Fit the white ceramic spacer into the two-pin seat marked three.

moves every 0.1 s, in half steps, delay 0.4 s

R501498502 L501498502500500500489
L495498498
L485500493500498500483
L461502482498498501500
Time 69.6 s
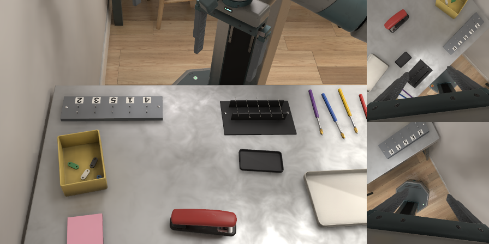C553 R461670487500600500419500559128e433560555 L529658409500600500419500559128e607611384

L437506468498496501489
L413510455496494501500
L394514443497494503489
L381520437495492504500
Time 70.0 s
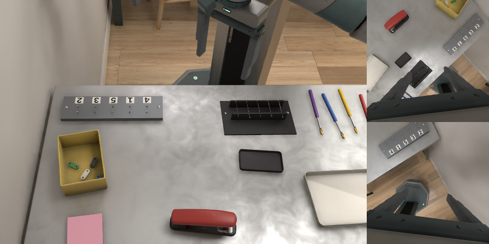C553 R461669487500600500419500559128e433560555 L527658407500600500419500558106e605611383

L375522433495492504489
L373526434495492504500e393510510
L373528434493492505490
L375532433493492505500
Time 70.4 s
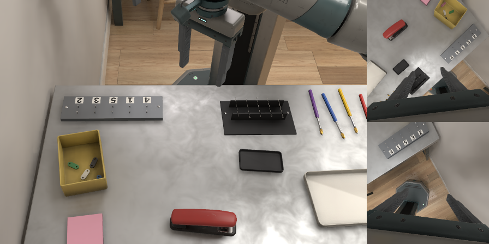C553 R461670487500600500419500559128e433560555 L512660399499600499417500556084e593612383

L375536433493492505489
L377542432492492503500
L380548434493492505489
L383552437493492505500e386526538
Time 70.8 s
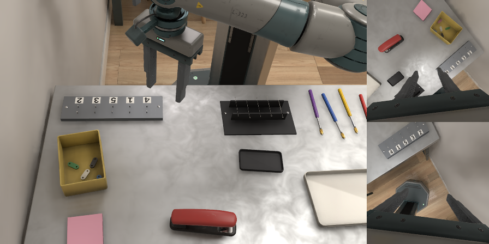C553 R461670487500600500419500559128e433560556 L492664389498600497415500552063e576614385

L391558440493492505489
L401560445493492505500
L411562450492494503489
L425562457494494502500
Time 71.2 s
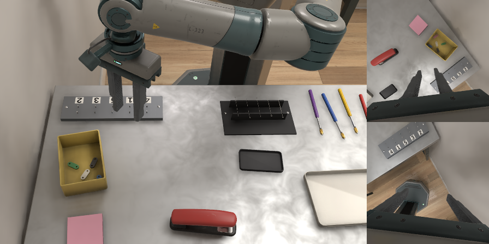C553 R461670487500600500419500559128e433560556 L472672379497600495412500548041e558618389

L436564466494494502500
L452562473
L465560479495496504500
L477552485
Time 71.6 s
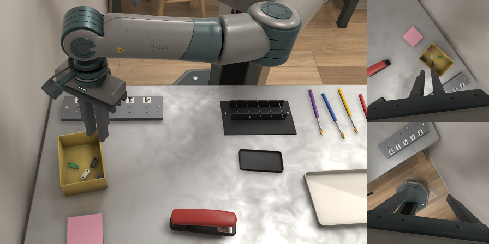C553 R461670487500600500419500559128e433560556 L457681370497600493411500545020e542624397

L486546490
L493536494
L497526499
L501516502
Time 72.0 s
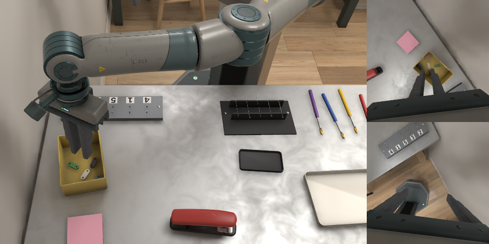C553 R461670487500600500419500559128e433560556 L450691367496600492410500543020e533630402

hold
hold
hold
hold
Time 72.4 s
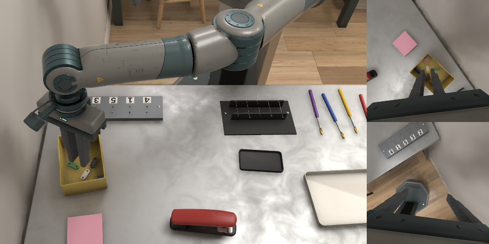C553 R461670487500600500419500559128e433560556 L449696366496599491410500543020e532633402

hold
hold
L507496502
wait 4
L504506500
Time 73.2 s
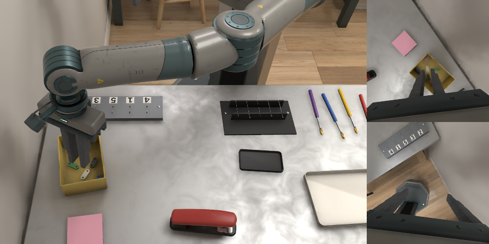C553 R461670487500600500419500559128e433560556 L449697366496599491410500543020e533633401

L506518498
L506538498
L506552498
L504558500e498528501
L504556500500498500500e499528503
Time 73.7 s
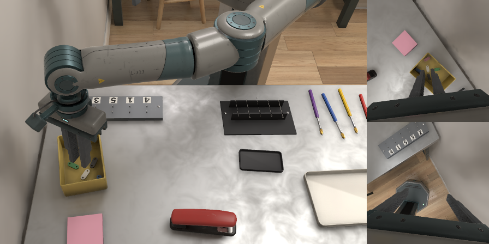C553 R461670487500600500419500559128e433560556 L449697366496599491410500543020e533634401

L504546500
L503536503
L503526503
L503518501
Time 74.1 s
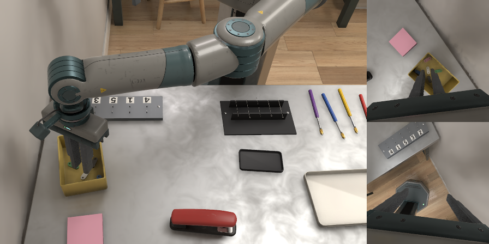C553 R461670487500600500419500559128e433560556 L450705366496599491410500543020e533638401

hold
hold
hold
L503498501500500500492
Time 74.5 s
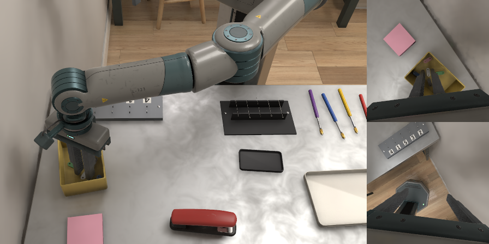C553 R461670487500600500419500559128e433560556 L450711366496599491409500542020e533641401

hold
L503498503500500500495
hold
L503498501500500500495
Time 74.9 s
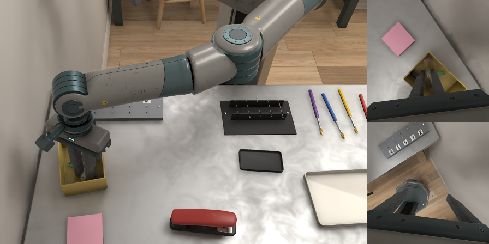C553 R461670487500600500419500559128e433560556 L450712366496599491409500542020e533641401

hold
L503498501
hold
hold
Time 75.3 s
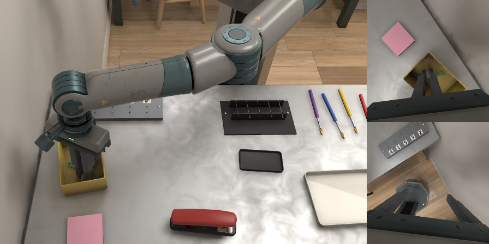C553 R461670487500600500419500559128e433560556 L450712366496599491409500542012e533641401

L504488500
L504476500
L504454500
L503432503
L504410516500492500500
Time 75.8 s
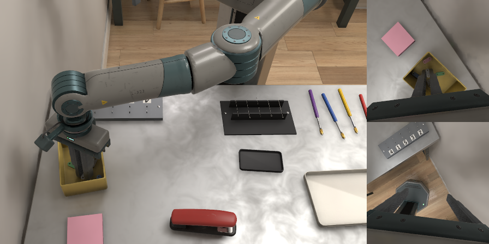C553 R461670487500600500419500559128e433560556 L450712366496599491409500542011e533641401

L502400535500484500500
L502412570500476500500e513446500
L502434599500472500500e516454496
L504462622500470500500e515468494
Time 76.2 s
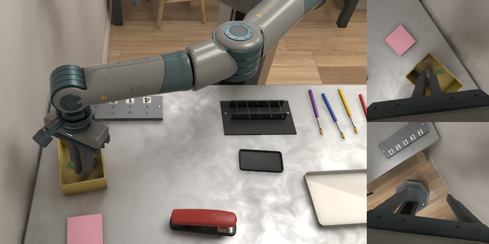C553 R461670487500600500419500559128e433560556 L450705366496599491409500542011e533637401

L502480633502470499500e504480500
L504494639502470499500
L502502640502470499500
L504514633502472499500
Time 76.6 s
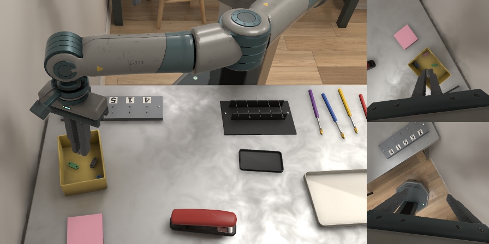C553 R461670487500600500419500559128e433560556 L450692376497599489405500530011e536628400

L502528621503472501500
L503546595503476501500
L503558571503478501500e482528509
L503562544502482499500
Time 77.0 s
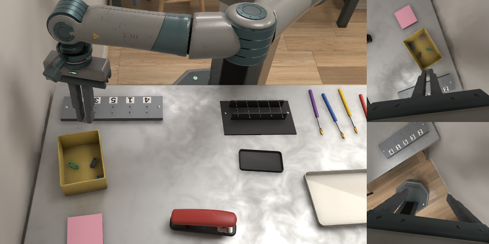C553 R461670487500600500419500559128e433559555 L450691397499599489401500514011e535627400

L503556526500486500500
L502544512
L502530506
L503518503
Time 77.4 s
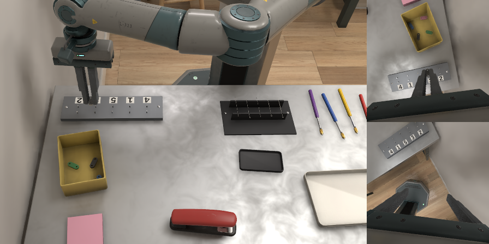C553 R461670487500600500419500559128e433560555 L450698412500599489400500501011e533630402

hold
hold
hold
hold
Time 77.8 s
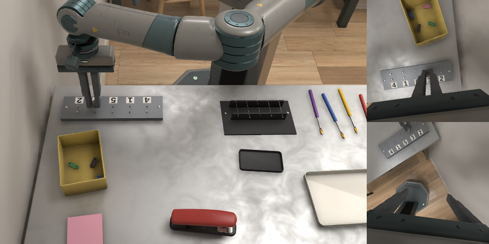C553 R461670487500600500419500559128e433560555 L450705414501599489400500496011e532634402

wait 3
L502500499
L502502499
L502504499
L502506499
L502506499
L502508499
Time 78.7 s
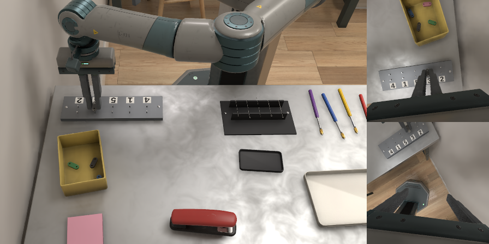C553 R461670487500600500419500559128e433560556 L450706414500599489400500496011e532634402

L503508501
L503510501
L503510501
L503512501
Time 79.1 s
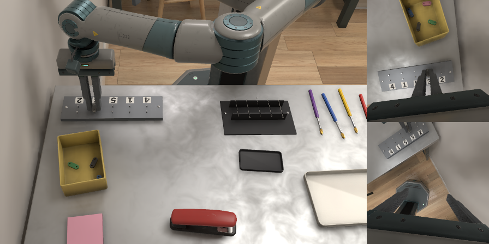C553 R461670487500600500419500559128e433560555 L450707414500599489400500496011e532635402

hold
hold
hold
L504500499500498500516
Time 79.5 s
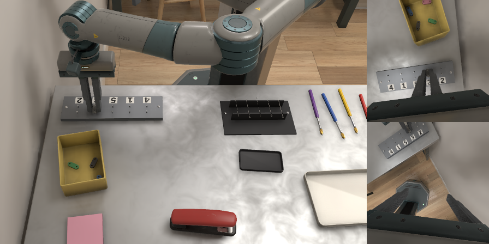C553 R461670487500600500419500559128e433560555 L450709414500599489400500496011e532636402

hold
hold
L502500499500500500500
L502498499
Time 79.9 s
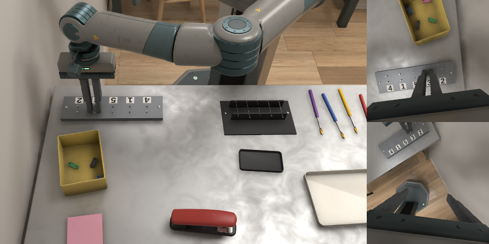C553 R461670487500600500419500559128e433560555 L450710414500599489400500496016e532636402

L502492499
L503480501
L503460501
L503440501
L503418501e500452506
L503404501
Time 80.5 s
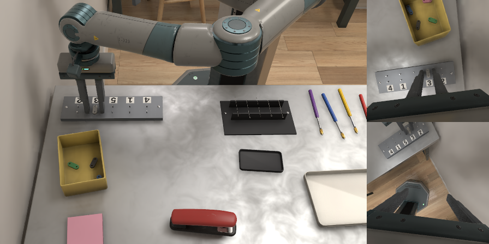C553 R461670487500600500419500559128e433560555 L450709414501599490400500496027e532636402

L503402501
L503412501
L504432500
L503450501
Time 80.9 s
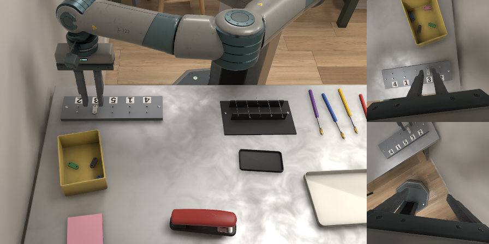C553 R461670487500600500419500559128e433560556 L450699414500599489400500496027e532630402

hold
L503484501
hold
hold
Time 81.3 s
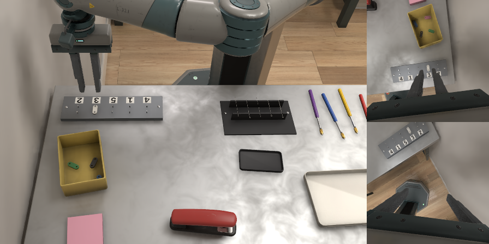C553 R461670487500600500419500559128e433560556 L450687414501599489400500496027e533623403

hold
hold
hold
hold
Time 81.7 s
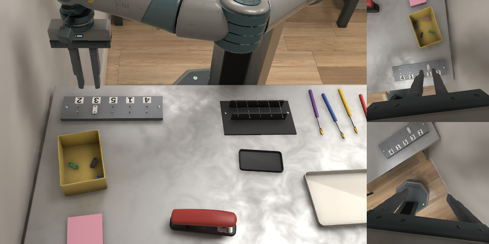C553 R461670487500600500419500559128e433560556 L450685414501599489400500496027e533622403

hold
hold
hold
hold
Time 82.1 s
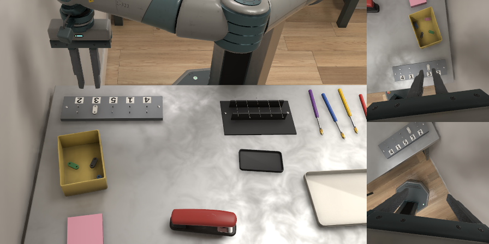C553 R461670487500600500419500559128e433560556 L450685414501599489400500496027e533622403

hold
hold
hold
hold
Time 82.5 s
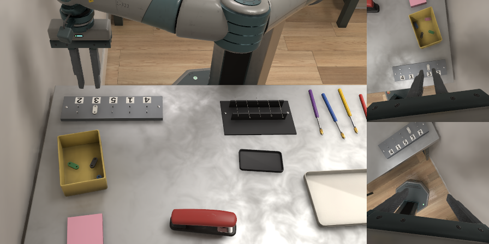C553 R461670487500600500419500559128e433560556 L450685414501599489400500496027e533622403

done
